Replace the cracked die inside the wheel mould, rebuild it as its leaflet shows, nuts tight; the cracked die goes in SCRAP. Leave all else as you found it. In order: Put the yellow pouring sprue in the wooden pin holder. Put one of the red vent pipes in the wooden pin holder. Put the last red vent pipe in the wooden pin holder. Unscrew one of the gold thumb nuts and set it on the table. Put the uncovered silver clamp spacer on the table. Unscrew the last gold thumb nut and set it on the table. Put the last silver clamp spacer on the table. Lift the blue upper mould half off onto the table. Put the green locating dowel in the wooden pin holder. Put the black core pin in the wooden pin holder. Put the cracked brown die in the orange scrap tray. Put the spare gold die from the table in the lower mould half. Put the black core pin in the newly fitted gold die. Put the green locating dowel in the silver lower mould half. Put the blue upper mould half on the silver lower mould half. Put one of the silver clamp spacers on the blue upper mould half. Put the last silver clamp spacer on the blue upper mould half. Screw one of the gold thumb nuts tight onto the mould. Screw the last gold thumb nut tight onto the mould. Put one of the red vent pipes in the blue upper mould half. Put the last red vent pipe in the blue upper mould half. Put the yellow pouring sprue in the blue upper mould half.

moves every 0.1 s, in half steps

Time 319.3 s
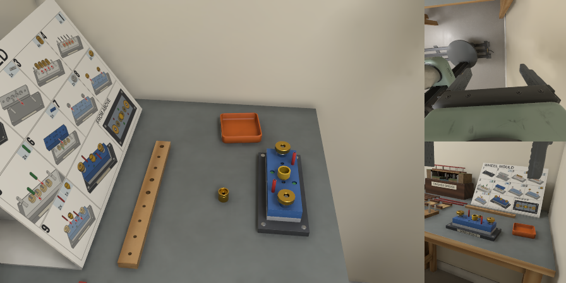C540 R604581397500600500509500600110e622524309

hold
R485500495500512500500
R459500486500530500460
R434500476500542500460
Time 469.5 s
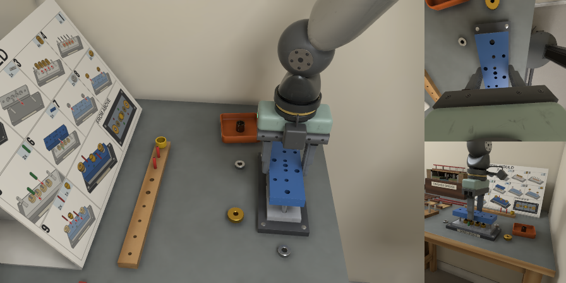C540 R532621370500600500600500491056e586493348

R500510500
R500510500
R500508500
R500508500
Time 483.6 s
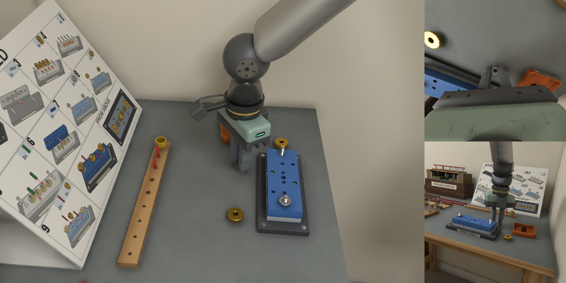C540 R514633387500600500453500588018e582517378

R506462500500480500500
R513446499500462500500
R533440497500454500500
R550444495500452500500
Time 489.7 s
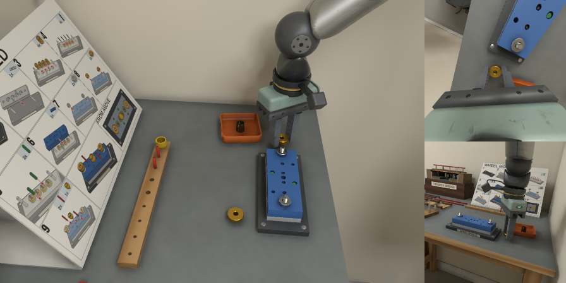C540 R536631402500600500410500457027e610519394

R497436476500452500500e524476491
R493438457500450500500e519478488
R489456442500450500500e506482486
R488476437500450500500e495490491
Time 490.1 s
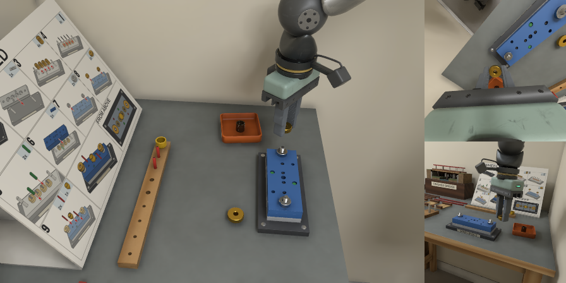C540 R534617394500600500435500424027e614514392

R491500449500450500500e491504503
R494514467500454500500
R496512484500472500500
R499504496
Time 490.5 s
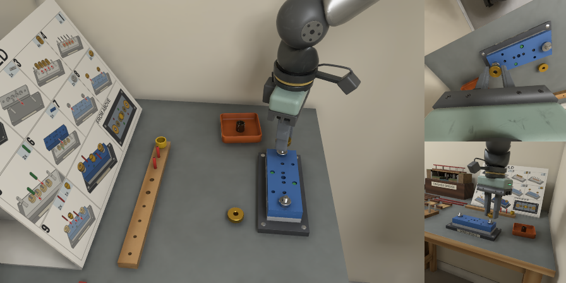C540 R533618386500600500462500408027e612515392

hold
hold
R501504501
R501506501
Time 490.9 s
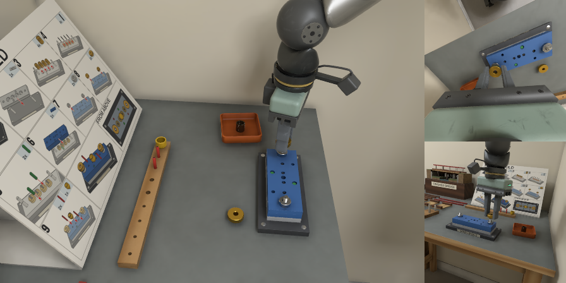C540 R533618386500600500462500408027e612515393

R500510500
R500512500
R500508500
hold
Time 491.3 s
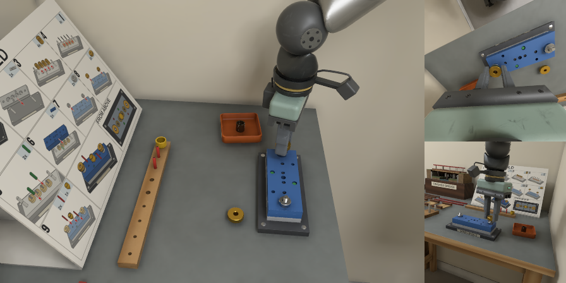C540 R533620386500600500462500408027e611516393

hold
R500500500500548500500
R500500500499598501500
R500500500500614500500e484470471
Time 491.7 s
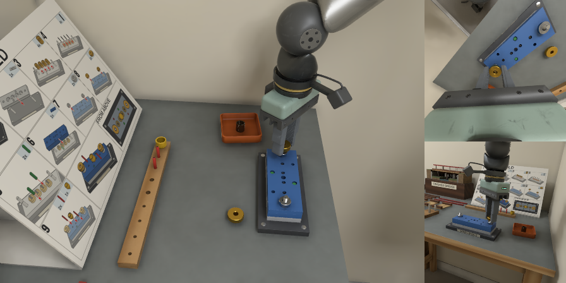C540 R533620386500600500424500435027e609513390

R500500500500614500500
R500500500500614500500
R501500501500614500500
R501500501500614500500
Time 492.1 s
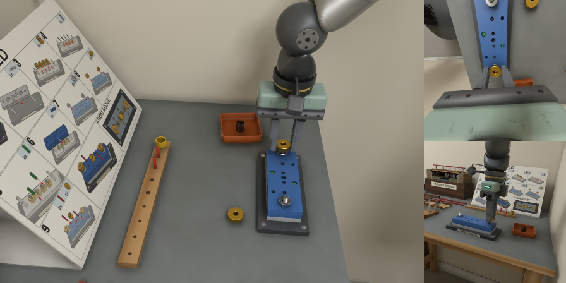C540 R533621385500600500401500517027e605507382

R501498501500614500500
R501498501500614500500e480480467
R503498500500614500500
R503498500500614500500
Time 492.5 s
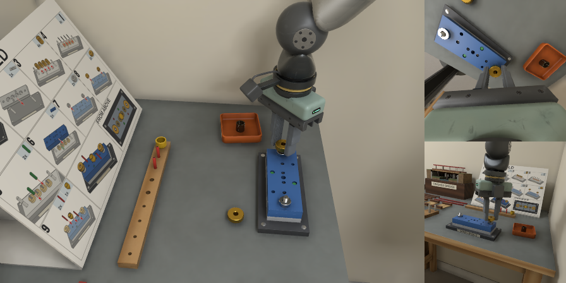C540 R533621386499600500441500581027e600502375

R503498500500614500500
R503498500499614499500
R503498500499614499500e479488468
R503498500500614497500
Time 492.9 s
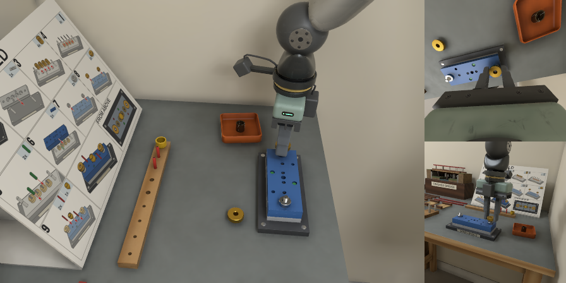C540 R533621386499600500524500597027e595498367

R503498500499614499500
R504498499500612500500
R503498497500612500500e481494471
R503498497499614499500
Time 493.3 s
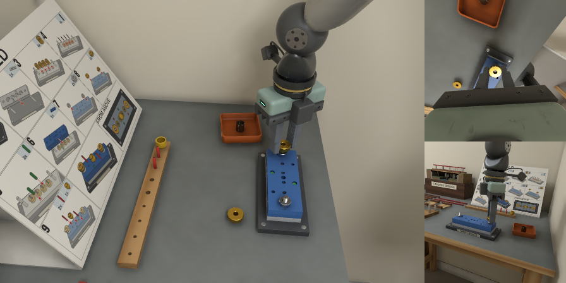C540 R533621386500600500594500534027e590496359

R501498499499614499500
R501498499500614500500
R501498499500614500500
R501498499500614500500
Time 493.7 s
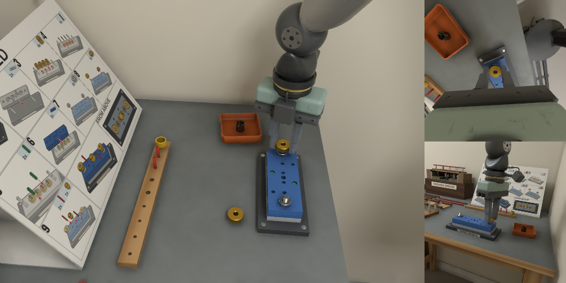C540 R533621386500600500586500449027e585496352

R500498497500614500500
R500498497500612500500e482500475
R499498499500596500510
R500498500499516501507
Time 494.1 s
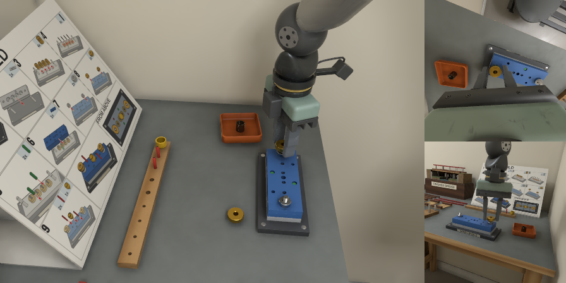C540 R533621386500600500531500405036e580496346

R500500500500428500500
R503502500500390500500
R499500499500384500500
R500500500500382500500
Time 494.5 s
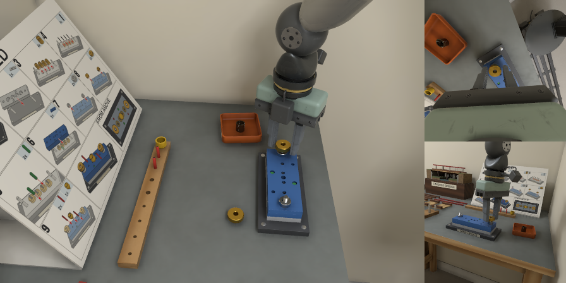C540 R533621386500600500590500457034e584495351

R500500500500382500500e526502536
R500500500500384500500
R501500501500384500500
R500500500500384500500
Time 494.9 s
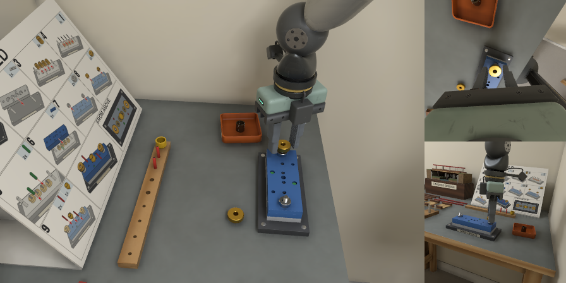C540 R533621386500600500590500544034e589496358

R500500500500384500500
R500500500500384500500e524510538
R500500500500384500500
R500500500500384500500
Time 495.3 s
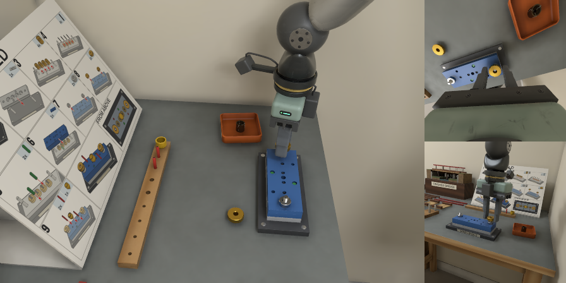C540 R533621386500600500521500598034e594498366

R500500500500382500500
R500500500500384500500e524518538
R500502500500384500500
R500500500500384500500
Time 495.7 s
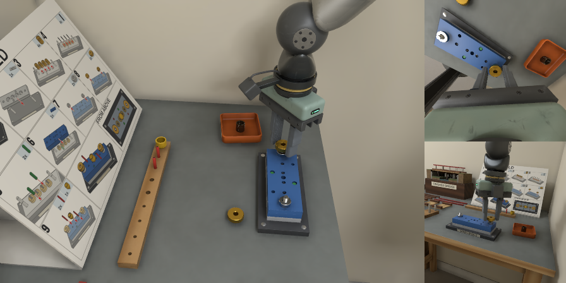C540 R533621386500600500437500578034e600501374

R500500500500384500500
R500500500500384500500e524524540
R500500500500384500500
R500502500500382500500
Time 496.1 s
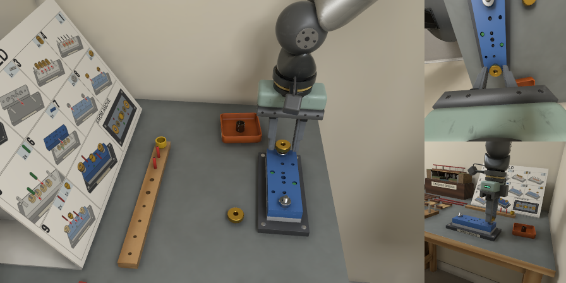C540 R533621386500600500400500499034e605507383

R501502499500382500500e524532538
R500500500500384500500
R500500500500402500466
R500500500500484500500
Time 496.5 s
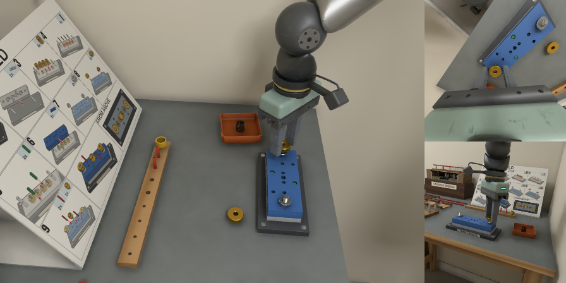C540 R533621386500600500427500432027e609513390

R500500500500570500500e491482481
R500500500500610500500
R500500500500618500500
R501500501500618500500
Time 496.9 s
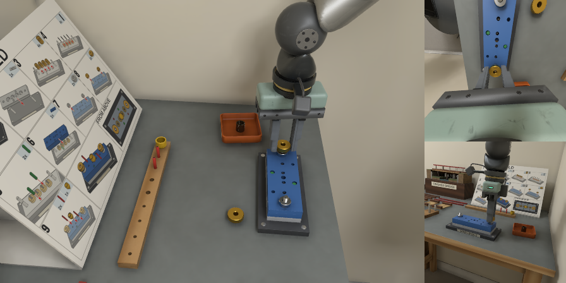C540 R533621386500600499400500506026e605508384

R501500501500618500500e479472465
R501500501501618499500
R503500500501618499500
R503500500500616500500e479480462
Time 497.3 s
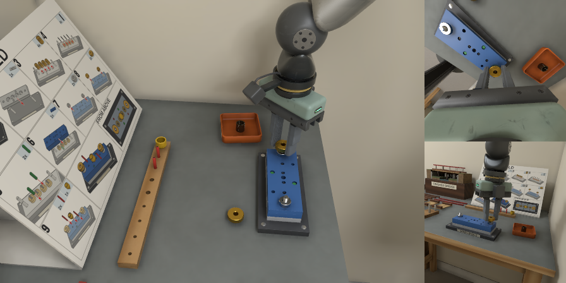C540 R533621386500600500443500582026e600502375

R503500500500616500500
R503500500501616499500
R503500500500618497500
R503500500499618499500e479488468
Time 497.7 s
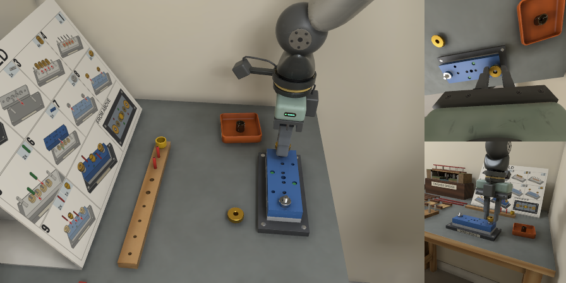C540 R533621386500600500529500596026e595498367

R503500500500616500500
R503500500500616500500
R501500499499616499500
R501500499499616499500e481496471
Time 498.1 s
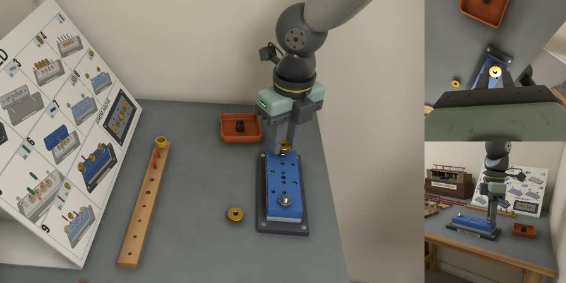C540 R533621386500600500593500538026e590496359

R501500499500616500500
R501500499500616500500
R501500499500618500500
R501500499500618500500
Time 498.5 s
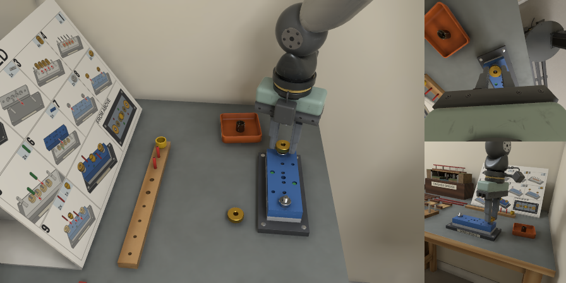C540 R533621386500600500587500451026e585496352

R501500499500616500500e481500474
R501500499500616500500
R501500499500608500500
R500500500500566500500
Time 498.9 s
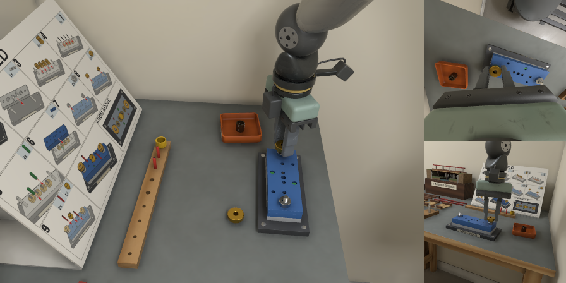C540 R533621386500600500524500403026e580496346

R500500500500522500500
hold
hold
R500500500500450500510
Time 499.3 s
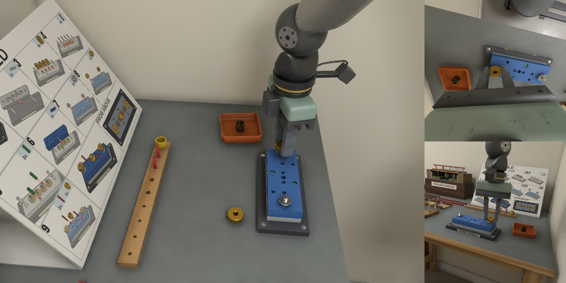C540 R533621386500600500525500403026e580496345

R500500500500400500508
R500500500500384500500
R499500499500384500500
R500500500500384500500e527500538
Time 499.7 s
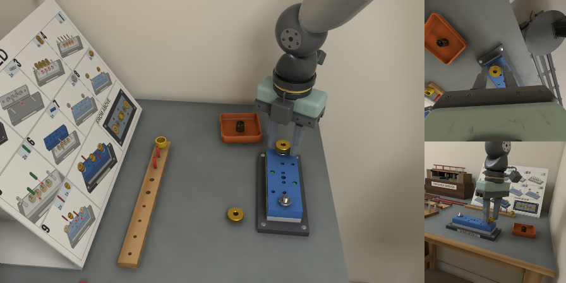C540 R533621385500600500590500457034e584496351

R500500500500384500500
R501500501500384500500
R499500499500382500500
R500500500499382499500
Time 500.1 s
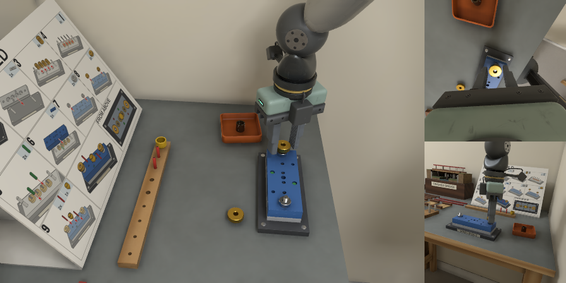C540 R533621386500600500589500545034e589496358

R500500500499384499500
R500500500500384500500e525508539
R500500500500384500500
R501500501500384500500
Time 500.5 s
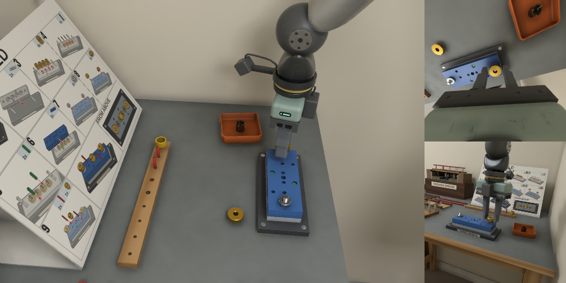C540 R533621386500600500521500598034e594498367

R500500500500384500500
R501500499500384500500
R500502500500384500500e527520541
R500500500500384500500
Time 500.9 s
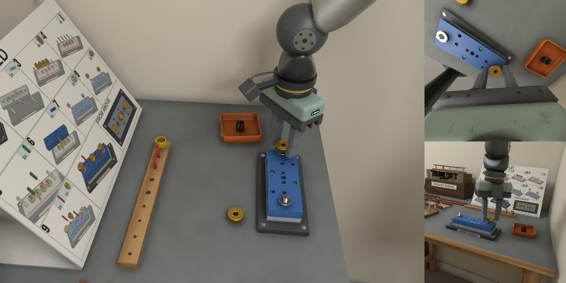C540 R533621386500600500437500578034e599501374

R500500500500384500500
R499500499500384500500
R500500500500384500500e524528540
R501500501500384500500
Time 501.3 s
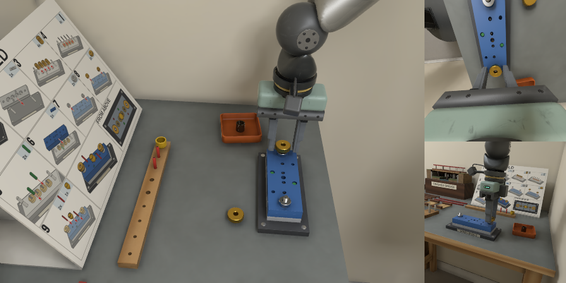C540 R533621386500600500401500510034e605507383

R500502500500384500500
R499502499500382500500
R500500500500398500466e520532530
R501500501500484500500
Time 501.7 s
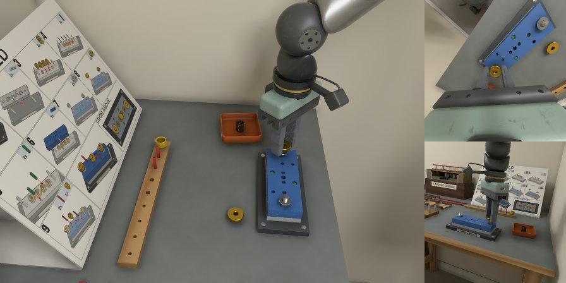C540 R533621386500600500427500431027e609514390

R500500500500572500500
R500500500500610500500
R500500500500618500500e480470467
R500500500500618500500
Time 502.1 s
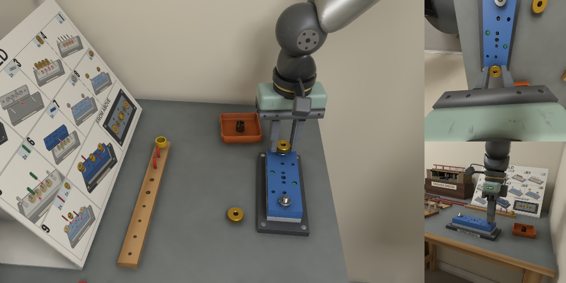C540 R533621386500600500400500506027e606508384

R501500501500618500500
R501500501500618500500
R503500500500618500500
R503500500500616500500e479480465
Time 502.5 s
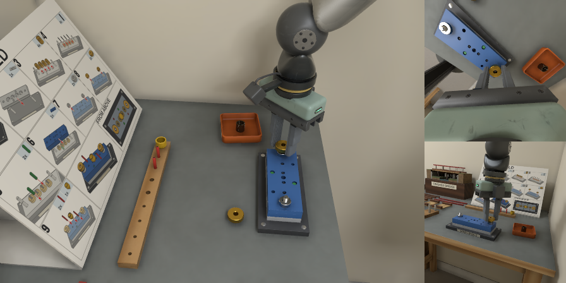C540 R533621386499600500434500575027e600502376

R503500500500616500500
R503500500499616499500
R503500500500618497500
R503500500499618499500
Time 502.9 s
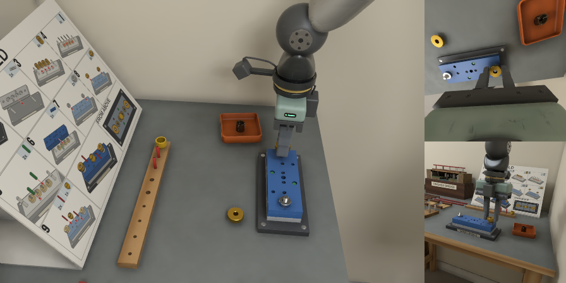C540 R533621386500600500528500596027e595499367

R501500499499616499500e480490470
R501500499499616499500
R501500499500616500500
R501500499500618500500
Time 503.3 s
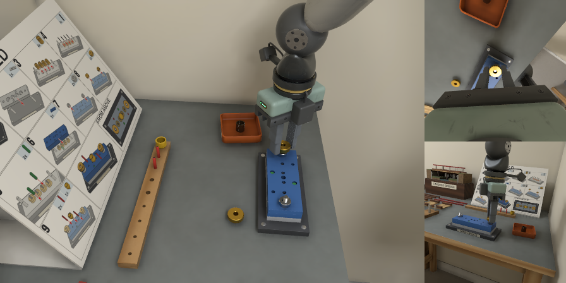C540 R533621386500600500593500538027e590497360

R501500499500616500500
R501500499500616500500e481498471
R501500499500616500500
R501500499500616500500
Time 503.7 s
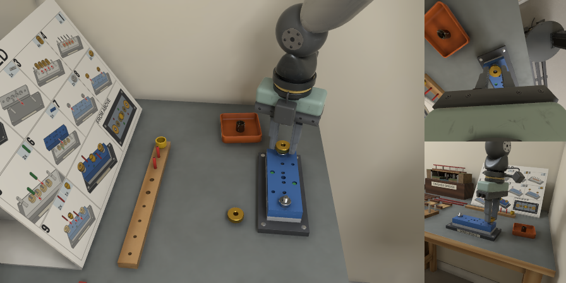C540 R533621386500600500587500451027e585496353

R501500499500616500500
R501500499500618500500
R501500499500600500510
R500500500500516500507e500500503
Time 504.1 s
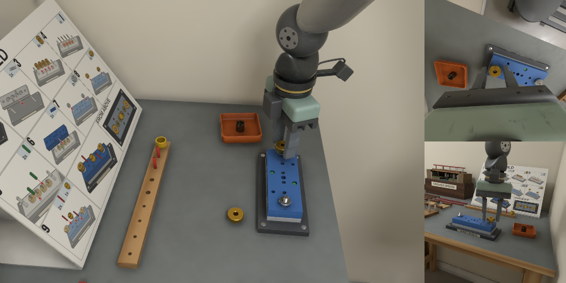C540 R533621385500600500531500405037e580496345

R500500500500428500500
R501500501500390500500
R500500500500384500500
R500500500500384500500
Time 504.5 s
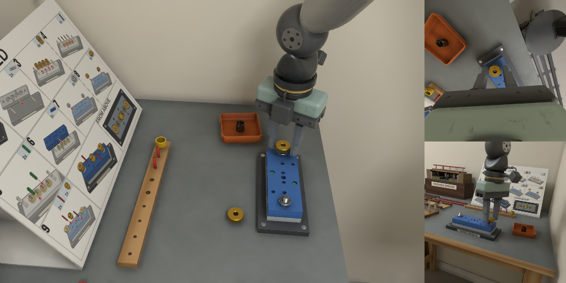C540 R533621386500600500590500457034e584496352

R500500500500382500500
R499500499500382500500e524504538
R500500500500384500500
R501500501500384500500
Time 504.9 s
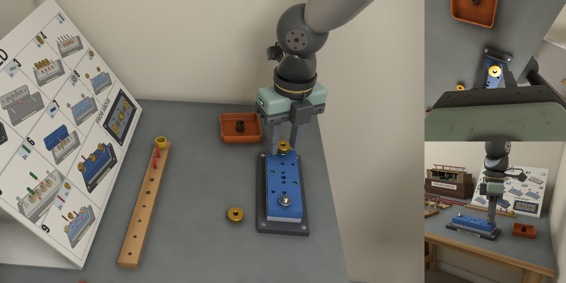C540 R533621386500600500590500544034e589496359

R500500500500384500500
R500500500500384500500
R500500500500384500500e524512538
R500500500500384500500
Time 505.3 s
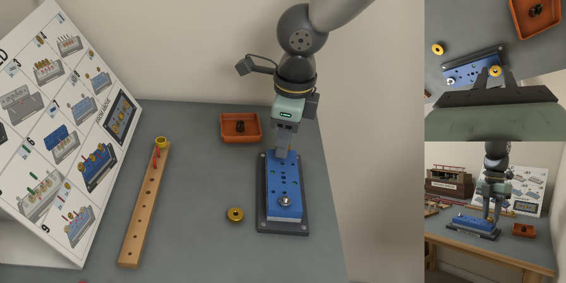C540 R533621386500600500521500598034e594498367

R500500500500384500500
R499502499500384500500
R500502500500384500500e524520540
R500500500500384500500
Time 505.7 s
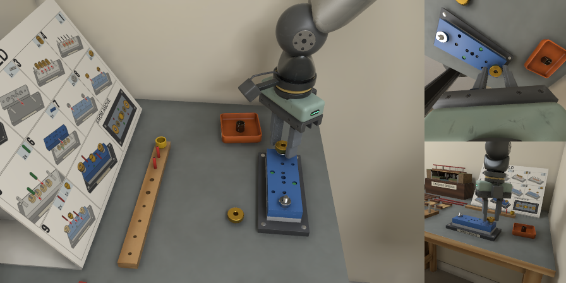C540 R533621386500600500437500578034e599502375

R501500501500384500500
R500500500500382500500e524526538
R500500500500382500500
R500500500500384500500
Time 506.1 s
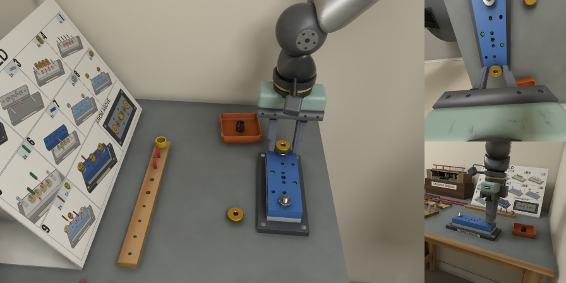C540 R533621386500600500400500499034e605507383

R500500500500384500500e524532538
R500502500500384500500
R500502500500392500500
R499500499500434500500
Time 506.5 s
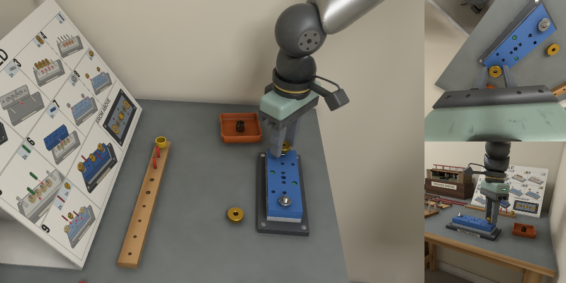C540 R533621386501600500432500426034e609514390

R500500500500478500500
hold
hold
R500500500499550501466
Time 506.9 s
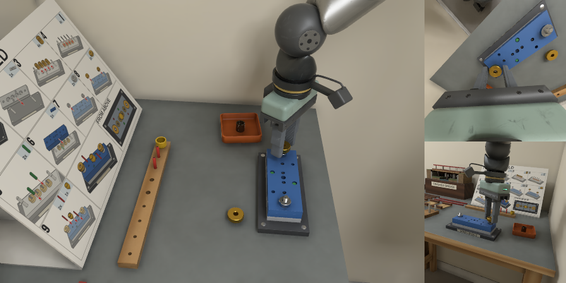C540 R533621386500600500431500427031e609515391

R500500500500600500500e488474476
R500500500500616500500
R500500500500618500500
R500500500501616499500
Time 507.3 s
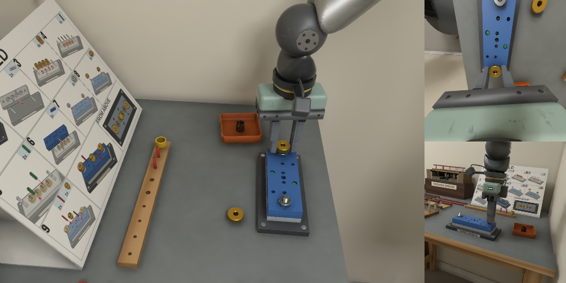C540 R533621386500600499400500506027e606509385

R501500501501616499500e477472464
R503498500500618500500
R503498500500618500500
R503498500501616499500
